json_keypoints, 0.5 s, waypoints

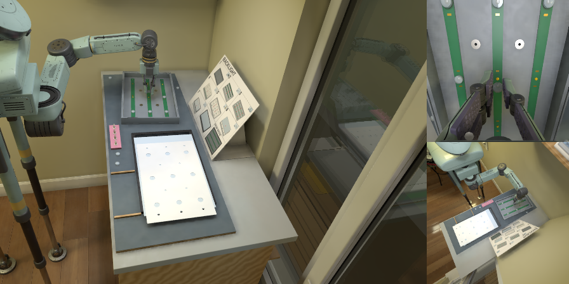R 646 316 70, 0 0 -100, -99 13 0, 15. Base. Camera 396 -1060 913, 32 71 -63, 94 -31 13
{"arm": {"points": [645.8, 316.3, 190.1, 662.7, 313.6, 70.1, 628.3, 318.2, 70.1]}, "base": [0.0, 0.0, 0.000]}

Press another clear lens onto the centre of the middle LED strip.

{"arm": {"points": [647.2, 316.0, 162.9, 659.8, 313.7, 42.8, 633.3, 317.5, 43.0]}, "base": [-0.4, 0.1, 0.000]}
